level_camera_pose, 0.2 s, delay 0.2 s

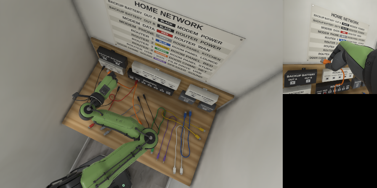R -154 852 374, 9 69 72, 68 -57 46, 3, tips 16 34 125, 16 59 125, 7 45 63, -10 43 56. Base. Camera 2063, -1 95 31, 100 1 0
R461713344509569572568443546003t500500500i500500500m500500500r500500500 B500500500

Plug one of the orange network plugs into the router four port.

R461717342508570571570445546000t501515495i502486495r500499500
